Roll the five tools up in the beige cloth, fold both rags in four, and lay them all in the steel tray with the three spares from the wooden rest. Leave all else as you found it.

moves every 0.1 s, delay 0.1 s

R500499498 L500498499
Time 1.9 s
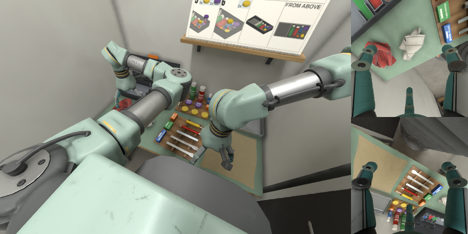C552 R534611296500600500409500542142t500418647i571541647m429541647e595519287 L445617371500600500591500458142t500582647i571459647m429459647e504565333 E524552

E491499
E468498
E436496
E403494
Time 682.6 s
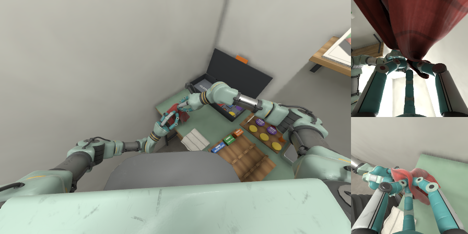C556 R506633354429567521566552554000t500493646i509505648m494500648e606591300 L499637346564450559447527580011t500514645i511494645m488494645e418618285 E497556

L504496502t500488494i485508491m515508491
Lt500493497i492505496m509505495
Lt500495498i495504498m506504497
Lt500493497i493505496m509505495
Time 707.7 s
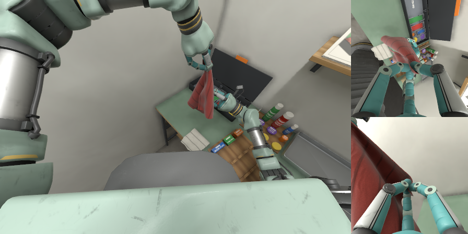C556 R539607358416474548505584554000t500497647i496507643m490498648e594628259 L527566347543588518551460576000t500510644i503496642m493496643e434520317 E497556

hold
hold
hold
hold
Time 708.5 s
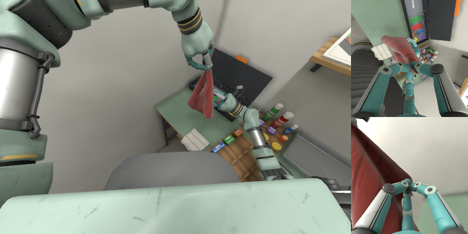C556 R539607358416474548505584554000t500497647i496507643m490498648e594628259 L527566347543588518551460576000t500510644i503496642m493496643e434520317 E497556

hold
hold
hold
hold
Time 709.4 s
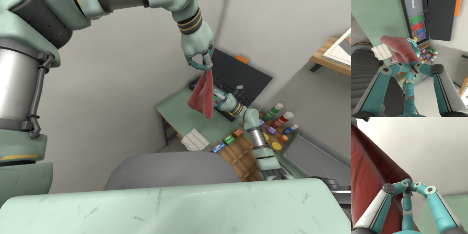C556 R539607358416474548505584554000t500497647i496507643m490498648e594628259 L527566347543588518551460576000t500510644i503496642m493496643e434520317 E497556

hold
hold
hold
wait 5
R499499499501499497500 L498501497500498499500
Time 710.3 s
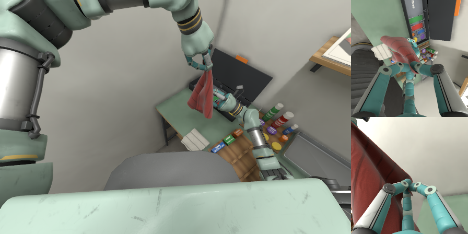C556 R539607358416474548505584554000t500497647i496507643m490498648e594628259 L527566347543588518551460576000t500510644i503496642m493496643e434520317 E497556

R500500499501498495500 L497503496499496499500
R501501499502497492500 L495506495499494499500
R502502499502497491500 L494507494499493500500
R502502499503496490500 L494508493499492500500
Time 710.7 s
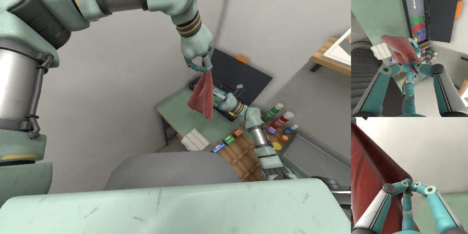C556 R540608358414479546510582556000t500497647i496507643m490498648e597626261 L526568346543588519547460579000t500510644i503496642m493496643e433520317 E497556

R502503500503496490500 L494509493499491499500
R502503500503495489500 L494510493498491499500
R502503500503495488500 L493511493498490499500
R503503500503495487500 L493511492498490499500
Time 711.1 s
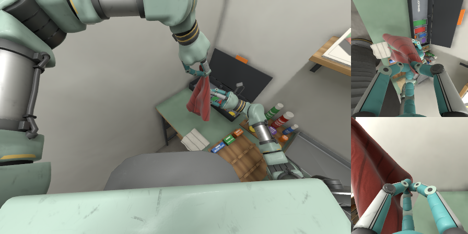C556 R540610359409488541517579559000t500497647i496507643m490498648e601623264 L524571344541588522538461584000t500510644i503496642m493496643e431520317 E497556

R503503500503495487500 L493511491498489499500e497496498
R504502500503495486500 L492512491498489500500
R504502500503494485500 L492512491498488500500
R504501500504494485500 L492514491498488500500
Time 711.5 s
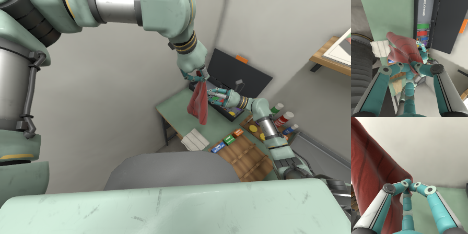C556 R542611359406501535525574563000t500497647i496507643m490498648e606618268 L522576342539589525527463589000t500510644i503496642m493496643e430518316 E497556

R504500500504494485500 L492514491498487499500
R503500500504494484500 L492514491498487499500
R504498500504494484500i478478475 L492514491498487499500
R503498500504493484500 L492514490497487499500
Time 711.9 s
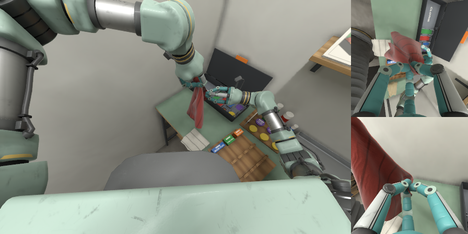C557 R541612361405514529531567568000t500497647i496507643m490498648e608613274 L518580341536589528514465593000t500510644i503496642m493496643e428517316 E497556

R503497499504493484500 L492515490497487499500
R503497499504493483500 L491515490497487499500
R502496498504493483500 L491515491498486499500
R501495498504494483500 L491515490498486499500
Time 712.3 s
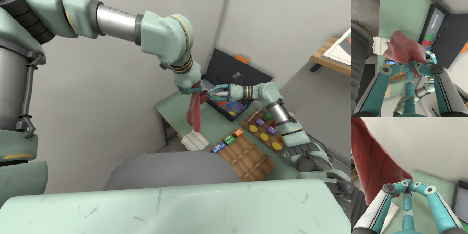C557 R542612361408533522537556574000t500497647i496507643m490498648e613605280 L516586338532590531498468595000t500510644i503496642m493496643e428517316 E497556

R501495498504494484500 L492515490498486499500
R500495497504493483500 L492516490497486499500
R500494496504493484500 L492515490497487499500
R498494496504493484500e500484516 L492515491498487499500
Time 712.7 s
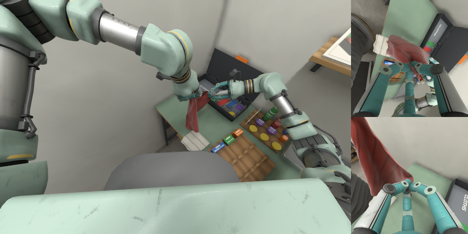C556 R545612358414548518542545579000t500497647i495507643m490497648e617598282 L515591334528590533483471594000t500510644i503496642m493496643e431516315 E497556

R498494495504494484500e499485515 L492515491498487499500
R497494495504494484500t500525481i481477477 L492515491498487499500
R497495494504494484500 L492514491498487499500
R496495494504494484500 L492514491498487500500
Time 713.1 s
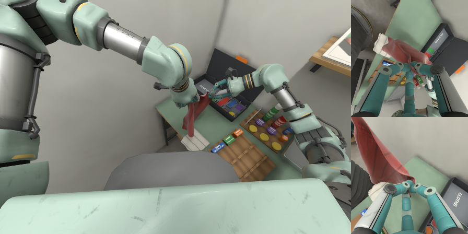C557 R543611359422560514542535583000t500500645i493508642m490495647e616595287 L511596333524591535470473591000t500510644i503496642m493496643e431517317 E497556

R495495494504494485500 L492514491498487500500
R494495494504494485500 L493513491497488499500
R494495493503494486500 L493513492498489499500
R494496493503494487500 L493512492498489499500
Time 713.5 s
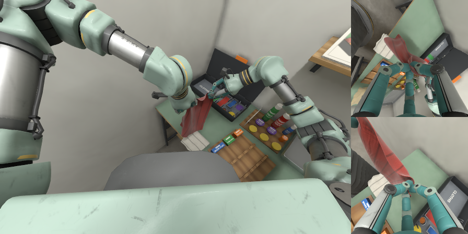C557 R542610357432572512542524588000t500501645i493508642m490495647e616590291 L509601331520591535457476587000t500510644i503496642m493496643e434518317 E497556

R493497493503495487500 L493511492498489499500
R493498493503495488500 L493511492498490499500
R494498493503495488500 L494510493498491499500
R494497493503496490500 L495509493499491500500
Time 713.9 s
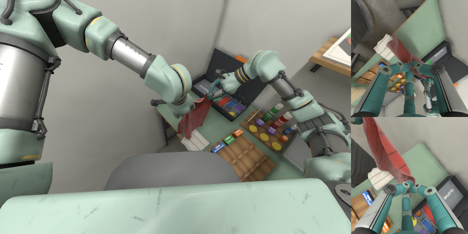C557 R540610355442581511539515591000t500501645i493508642m490494647e615586295 L507606329517592535446478582000t500510644i503496642m493496643e435519318 E497556

R494497494502496490500 L495508494499492500500
R495498494502496491500 L495508494499492500500
R495498495502497492500 L495507495499493499500
R496499496502498494500
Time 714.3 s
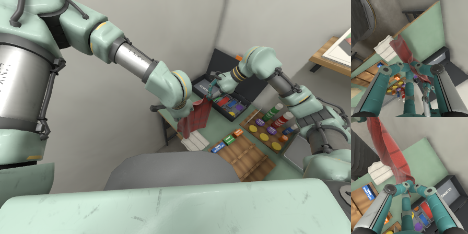C557 R539610353451587511536509593000t500501645i493509642m490494647e613583298 L505609327513593536439479576000t500510644i503496642m493496643e437520318 E497556

R497499497501499497500
hold
hold
hold
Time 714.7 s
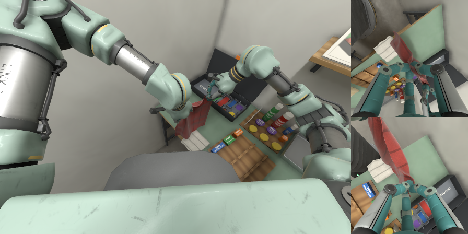C556 R541610351454588512536506593000t500501645i493509642m490494647e614582298 L507610325513593535437480575000t500510644i503496642m493496643e439520318 E497556

hold
R499498499
hold
hold
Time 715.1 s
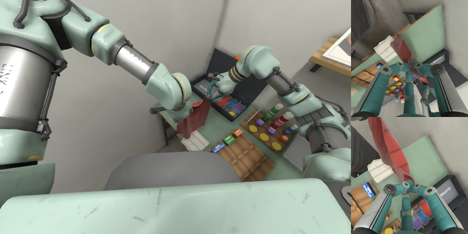C557 R539610353454588511535507593000t500501645i493509642m490494647e613582300 L505610327513593535437480575000t500510644i503496642m493496643e438520318 E497556

L499499498
hold
hold
hold
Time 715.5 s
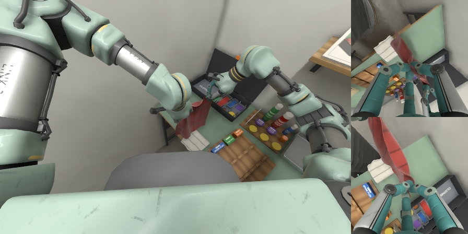C556 R541610351454588512536507593000t500501645i493509642m490494647e614582298 L507610325513593535437480575000t500510644i503496642m493496643e439520318 E497556

hold
hold
hold
hold
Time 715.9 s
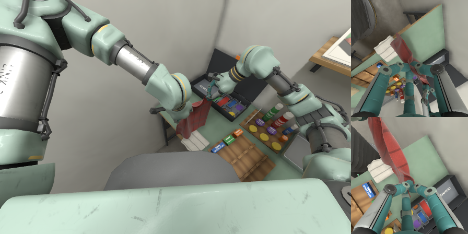C557 R539610353454588511535507593000t500501645i493509642m490494647e613582300 L505610327513593535437480575000t500510644i503496642m493496643e438520318 E497556

hold
hold
hold
hold
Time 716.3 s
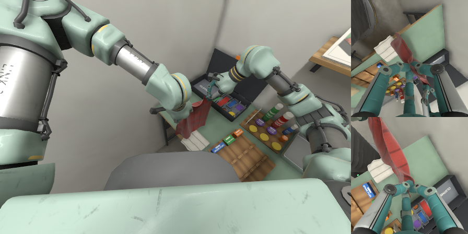C557 R539610353454588511535507593000t500501645i493509642m490494647e613582300 L505610327513593535437480575000t500510644i503496642m493496643e438520318 E497556

hold
hold
R500498501503493499500 L498498500
R502497503507487498500e494505503
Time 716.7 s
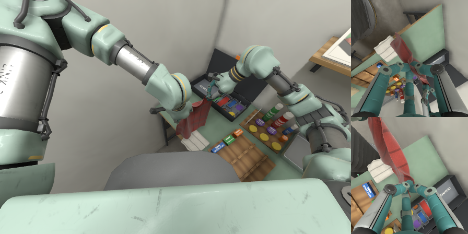C557 R539610353454588511535506593000t500501645i493509642m490494647e613582300 L505610327513593535437480575000t500510644i503496642m493496643e438520318 E497556

R503496505510482497500 L497497501
R503497505511481497500 L497497501
R503497505511480497500 L497496501
R503496505511480497500 L497496500
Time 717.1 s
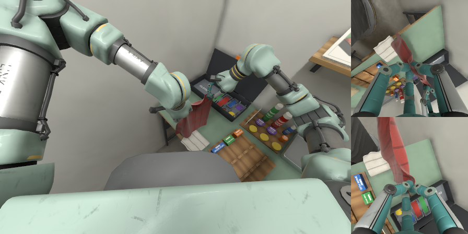C557 R540610355454588512517496598000t500501645i493509642m490494647e611583300 L504609327513593535437480575000t500510644i503496642m493496643e437520318 E497556

R503496505511480497500 L497496500
R503496506511480497500m538490469 L497497500
R503496506511480497500 L496497501
R503496506511480496500m537491470e492506504 L496497501
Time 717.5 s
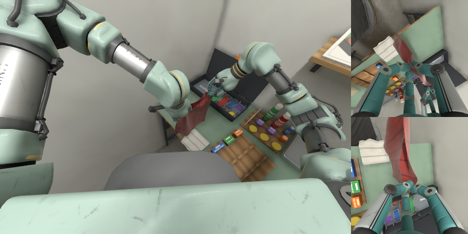C557 R541609357454588512494483598001t500502645i493510642m491492646e611584301 L504609328513593535437480575000t500510644i503496642m493496643e436520318 E497556

R503496505511480496500t500522483m535494472 L496496501
R503497505511481497500 L497496501
R504497505511481497500 L497496500
R504497505511482497500m532496475 L498497500
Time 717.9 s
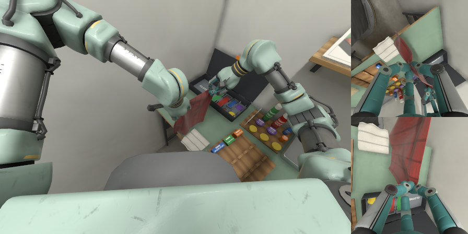C557 R545608358455588513470471591004t500504644i491511641m496489643e610586299 L504608327513593535437480575000t500510644i503496642m493496643e436519317 E497556

R502497504508486498500 L498497500
hold
R500498500
Ri482473477
